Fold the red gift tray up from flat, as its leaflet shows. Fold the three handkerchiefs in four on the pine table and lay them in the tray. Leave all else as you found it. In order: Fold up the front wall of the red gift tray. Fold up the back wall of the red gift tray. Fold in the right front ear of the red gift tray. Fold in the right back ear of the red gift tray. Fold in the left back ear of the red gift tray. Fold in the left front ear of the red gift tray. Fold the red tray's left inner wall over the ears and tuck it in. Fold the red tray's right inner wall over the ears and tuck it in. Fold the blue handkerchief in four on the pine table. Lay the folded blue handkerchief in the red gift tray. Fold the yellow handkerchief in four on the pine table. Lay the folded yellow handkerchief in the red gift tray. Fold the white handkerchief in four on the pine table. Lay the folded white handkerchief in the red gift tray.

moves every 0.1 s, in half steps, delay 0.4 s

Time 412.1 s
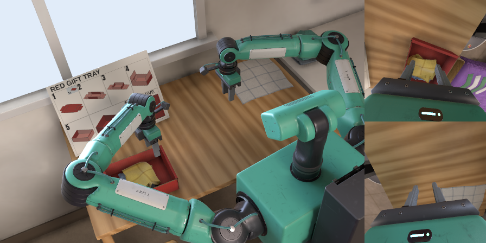C546 R519777550500600500457500590038e612733555 L449787495503600493553492416054e415717413

R497514549500492500500 L532500574503494501500
R497514549500492500500e485506500 L528502575502496499500
R497512549503492501500 L526504574502496499496
R494512548503492501500 L523506572502494499500e542508571
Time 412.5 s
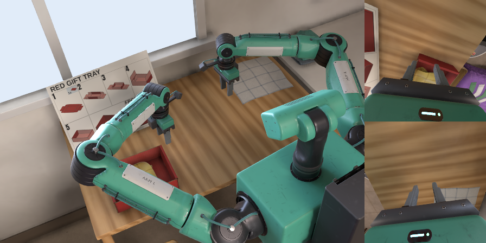C546 R518780561500600500452500588038e611736555 L458787509500600499555499416047e420713427

R496514547500492500500 L522504575
R497514549500492500500 L522504575501496502500
R497514549502492499500 L521506573501496502495
R494512548502492499500 L521506573502496499500
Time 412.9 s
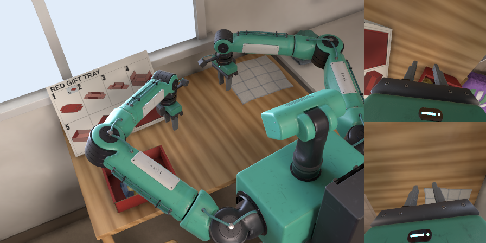C546 R517784572500600500446500584038e609737555 L465788526500600500558500418043e428715443

R494510546503492501500 L521504571502496499500e554524563
R496510541503494501500 L518504563503496501500
R498510534500494500500 L515502552503496501500
R497506524 L510502537
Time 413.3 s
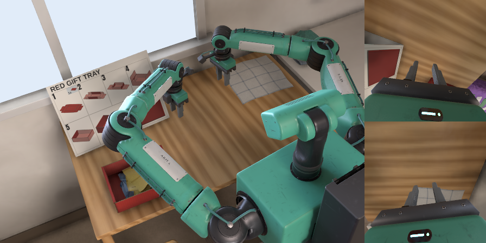C546 R516787583500600499441501581038e605740555 L469789543500600499561500421038e438718457

R497502516502498499500 L506502525500498500497
L504500511500498500497
R500498500
hold
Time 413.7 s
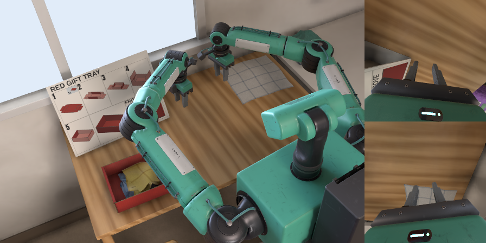C546 R515790593500600499437500577038e600742555 L473791558500600500563500423038e448722469

hold
hold
R501498497
hold
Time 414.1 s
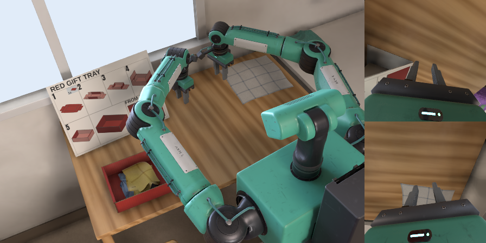C546 R515791595500600500436500577038e599742555 L474791561500600500564500423035e451724472

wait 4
L497498497
hold
hold
hold
B501499496
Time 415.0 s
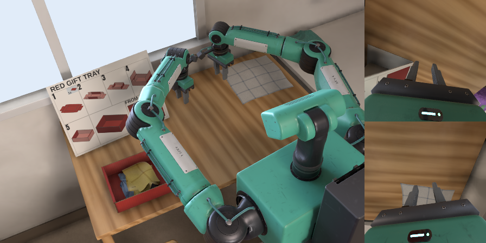C546 R515791595500600500436500577038e599742555 L474791561500600500564500423035e451724472

B503497483
B506493466
B508490452
B510487442
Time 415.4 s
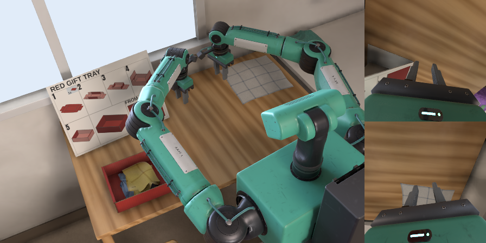C546 R515791595500600500436500577038e599742555 L474791561500600500564500423035e451724471

B511486436
B510487438
B509489444
L496496495502500499500 B507491456
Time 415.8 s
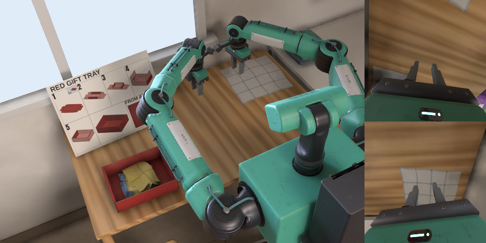C546 R538791605501600500446500584038e613742555 L493791575500600500555500416035e459724486

B505494471
hold
hold
hold
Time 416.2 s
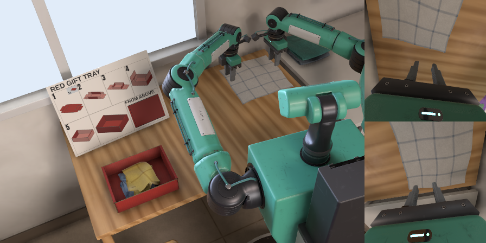C546 R577791613500600500461500592038e642742551 L527791593500600500539500408035e477724511

hold
hold
hold
hold
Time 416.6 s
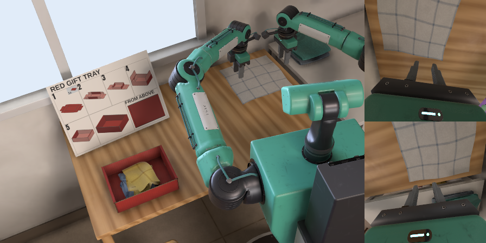C546 R583791614500600500464500593038e650742549 L533791595500600500536500407035e483724517

R499498498
R499502503 L498504501
R496510508 L498510507
R494518513 L495518512
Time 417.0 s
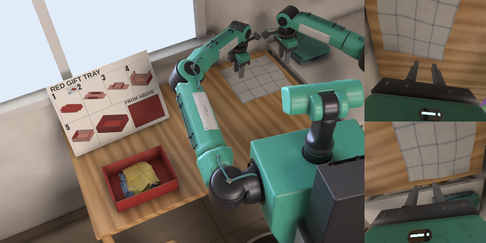C546 R584791614500600500464500593038e650742549 L534791595500600500536500407035e483724517

R495522518 L492522515
R493528523 L492530520
R490534526 L491536524
R490536528 L492538526
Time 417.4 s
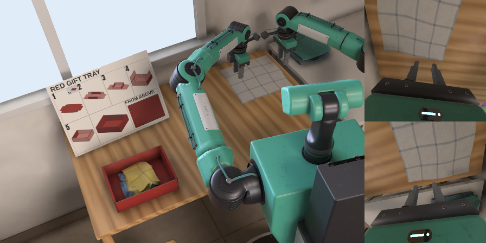C546 R583793616500600500464500593038e649743549 L533793596500600500536500407035e483725518

R492538528 L491538524
R493540525502498499500 L492540520
R494540521 L493540517e530536514
R494538513 L495538512e526532510
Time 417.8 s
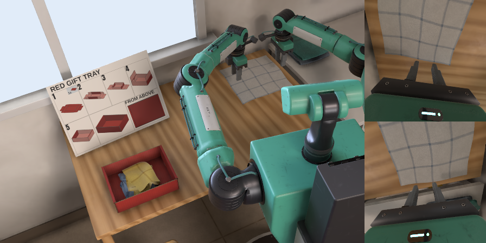C546 R581800622500600500464500593038e643747550 L531800602500600500536500407035e486731520

R497532505 L497532505e520526508
R498524501 L498522501e513524506
R498514501 L497514499e510518505
R499506498 L497508499
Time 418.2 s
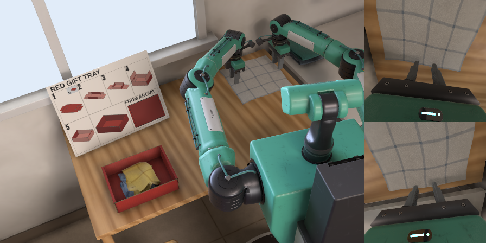C546 R580809627500600500464500593038e635752551 L530809607500600500536500407035e491739522

hold
hold
hold
hold
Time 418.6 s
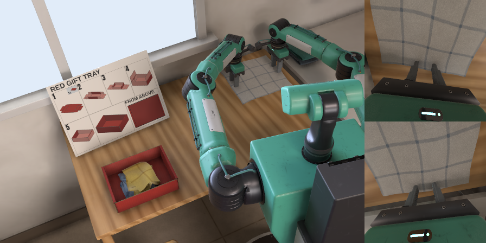C546 R579814628500600500464500593038e632755551 L530815607500600500536500407035e492742523

hold
L501498496
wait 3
R499500498 L499498498
R499502498 L497502499
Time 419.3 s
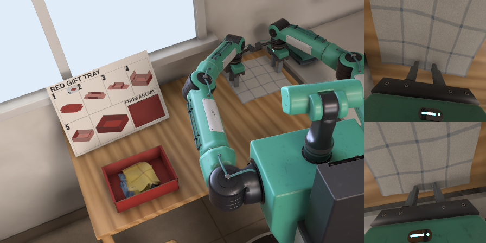C546 R579814628500600500464500593038e632755551 L530815607500600500536500407035e492742523

R499504496 L497504499
R501504496 L499504498
R501504497 L501504497
R501504497 L499504498
R499506496500500500497 L499504498
L499504498
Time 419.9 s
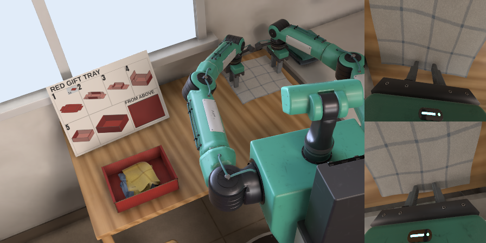C546 R579815628500600500464500593038e632755551 L529815608500600500536500407035e492743523

L499506498
hold
R499506498500500500494 L499506498500500500494
R501506496
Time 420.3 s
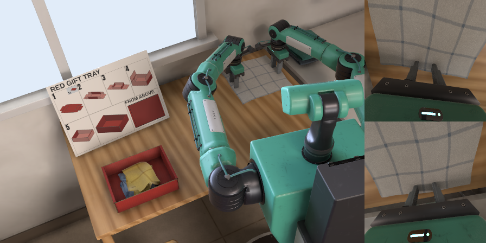C546 R579815628500600500464500593038e632756551 L530816608500600500536500407035e493743523

L501506496
hold
R501506496498500501495 L499504498500500500495
L501504496
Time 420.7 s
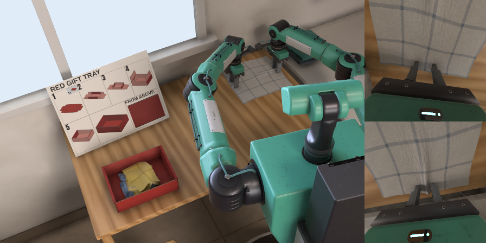C546 R579815628500600500464500593029e632756551 L530816608500600500536500407029e493744524

hold
R501504496500500500500
R501504496500500500494 L499506498500500500494
L501506496
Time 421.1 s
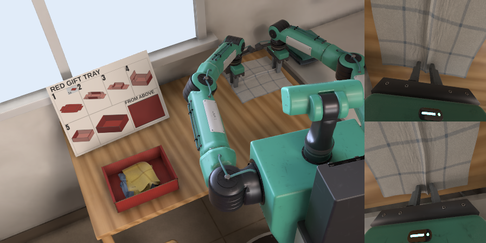C546 R579815628500600500464500593024e632756551 L530816608500600500536500407024e493744524

R501506496
L499504496
R501506496500500500494 L501504496500500500495
hold
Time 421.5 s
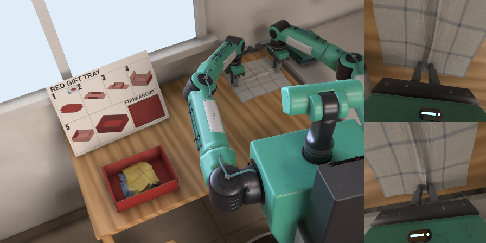C546 R580815628500600500464500593018e632756551 L530816607500600500536500407018e493744524

hold
hold
R501504496500500500494 L501506496500500500494
R503504495500500500494 L501506496500500500494
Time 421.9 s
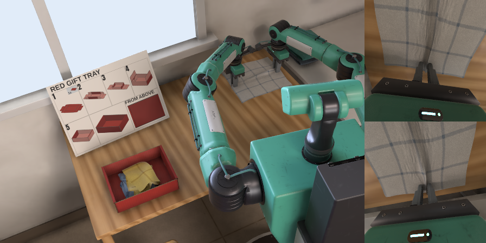C546 R580815628500600500464500593012e633756551 L530816607500600500536500407012e493744523

R503506495 L499504496500500500495
hold
R501506497
hold
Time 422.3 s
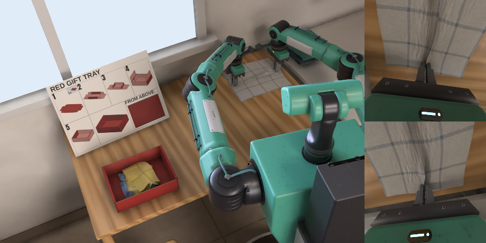C546 R580815627500600501463499593004e633756551 L530816607500600500536500407003e493744523

L499506496
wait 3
L499504498
hold
L499506496
hold
R501504497
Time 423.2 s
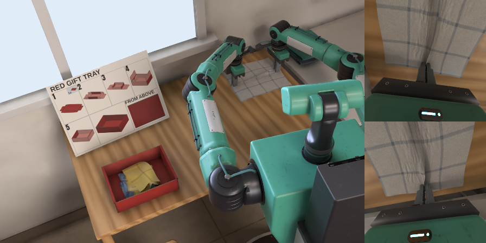C546 R580815627500600501463499593004e634756551 L530816607500600500536500407002e492743523

hold
R501506497 L499504496
hold
hold
L499506498
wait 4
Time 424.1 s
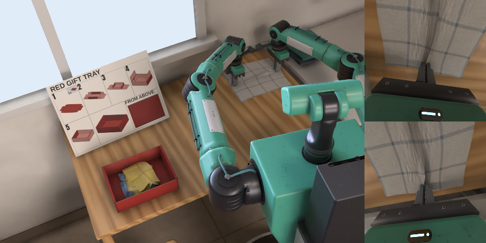C546 R580815627500600501463500593004e634756551 L530816607500600500536500407002e492743523

hold
L501504496
hold
L499506496
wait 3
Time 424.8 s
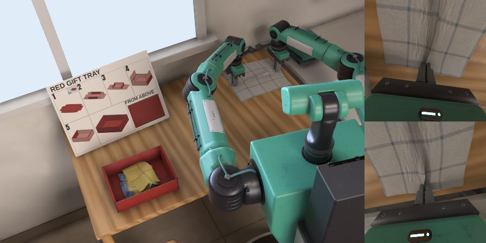C546 R580815627500600501463500593004e634756551 L530816607500600500536500407002e493744523

hold
hold
L499504496
R501504497
hold
R501506497 L499506498
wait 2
L499504496
hold
L499506496
hold
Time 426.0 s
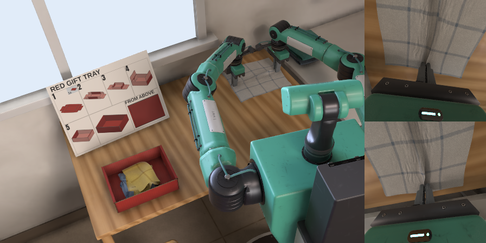C546 R580815627500600501463499593004e634756551 L530816607500600500536500407002e493744523

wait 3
R501504497
hold
R501506497
hold
L501504496
R501506496
hold
L501506496
hold
hold
R501498496498498501500 L501496496499498498500
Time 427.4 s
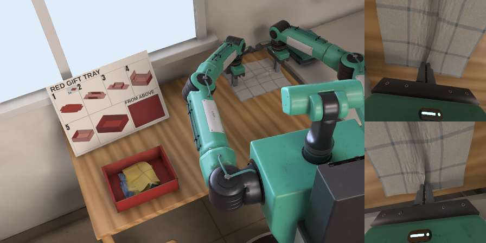C546 R580815627500600501463500593004e634756551 L530816607500600500536500407002e492743523

R501494496 L501488496499496498500
R501490497498498501495 L499484496
R501486496 L499486496
L499490496
R499494498 L499494498
R499488498 L499488498
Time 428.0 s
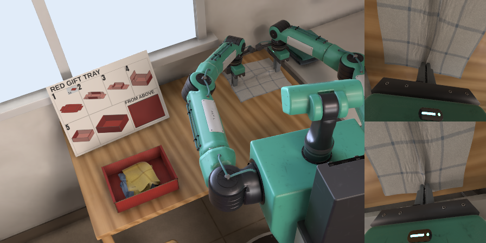C546 R580815627500600500463500593003e634756551 L530816607501600500538499407002e492743523

R499476496 L499478496
R498464494 L498466494
R498456494 L500456494
R498446492 L499444492
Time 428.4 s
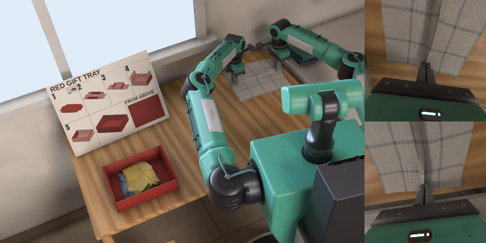C546 R580814627500600499462501593002e634755551 L530814607501600500538500407002e491742523

R495438491 L497438490e503470495
R489432487 L494436487e497466490
R484434482 L488434483500498500500e489470491
R481438479500498500500 L484438478e481468487
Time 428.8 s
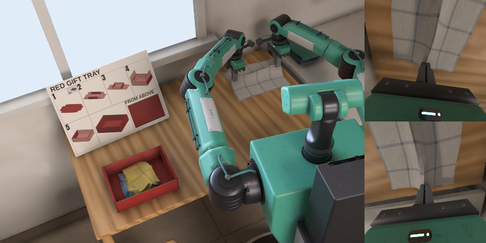C546 R580807627500600499462501592002e634752551 L530807606501600500538500408002e491739522

R477442476 L481442473500498500500
R474446471500498500500 L475448468500498500500
R467454464e487476498 L469454464
R461464458500498500500e491478497 L463464457
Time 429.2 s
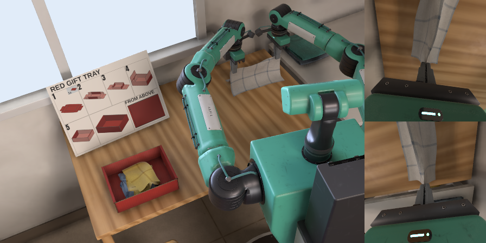C546 R578793625500600499462500593002e634745551 L529793604500600500538500408002e488730520

R459474452 L461472450498498501500
R459482450 L458482448
R456490449 L456490449e445484467
R456494447 L454494448e445488465
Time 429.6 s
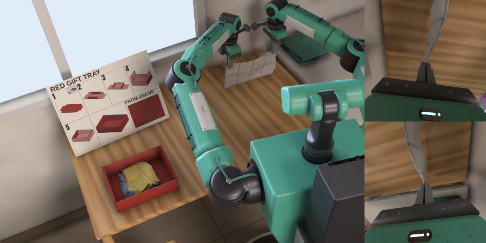C546 R572782619500600500461500592002e634739550 L524782598500600501539500408002e479722515

R456494447 L454494448e444492463
R456496447 L456498447e446498463
R456498447 L456498449e453496465
R454502450 L454502450e452500463
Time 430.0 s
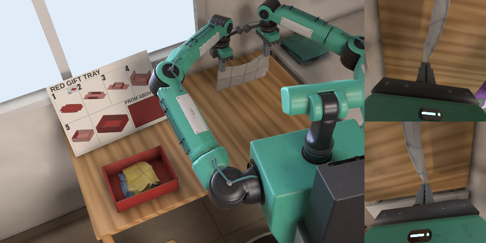C546 R563778608500600500460500592002e634737550 L514778587500600500540500408002e466717508

R455504451 L457504451e452504461
R461506456 L461506458e460504467
R469506464 L467506464
R479506473 L477504474
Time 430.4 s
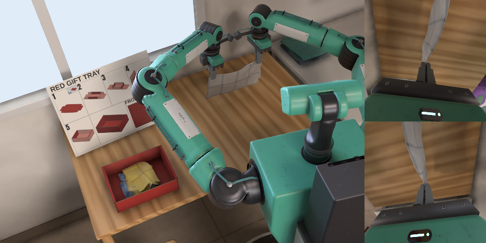C546 R553778597500600500460500592002e632737550 L504778576500600500540500408002e453714498

R486504482 L486502482500500500500
R493500490 L494500489
hold
hold
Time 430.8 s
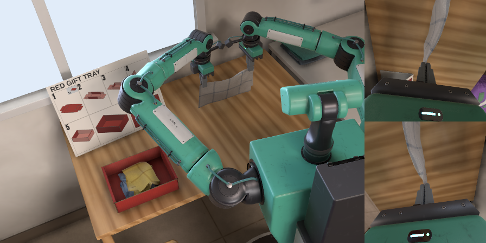C546 R544779588500600500460500592002e628737550 L496779566500600500540500408002e443714490

hold
hold
hold
R504498501 L502498499
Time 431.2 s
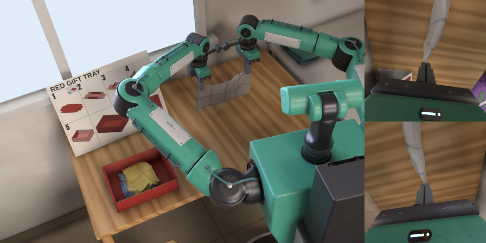C546 R541780585500600500460500592002e626737550 L493780564500600500540500408002e441715488

hold
R504498499
hold
hold
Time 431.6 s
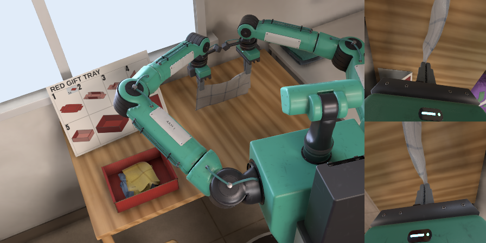C546 R541780585500600499460500592002e627737550 L493780564500600500540500408002e441715488

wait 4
R503504495 L503502497
R504510492 L504510494
R505516490 L507516489
R506520486 L508520487
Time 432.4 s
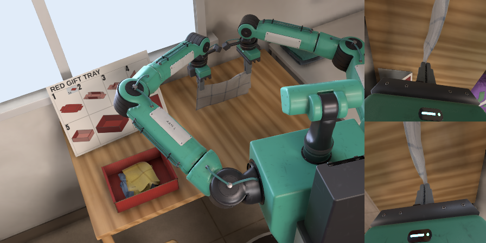C546 R542780586500600499460500592002e627737550 L493780564500600500540500408002e441715488

R508526480 L509526482
R511530475 L512532477e498508501
R512532473e521516501 L512532473
R514530472e520514502 L512528473
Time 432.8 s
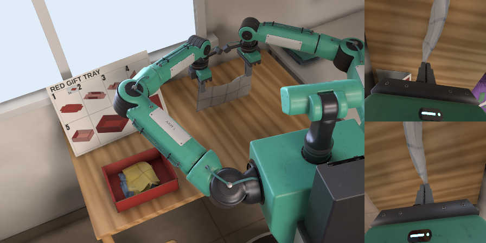C546 R542783584500600500460500592002e628739550 L494783563500600500540500408002e441716488

R514528470e517512501 L514528470
R514532470e519518500 L514530470
R514528470 L514528470
R514528470 L514528470
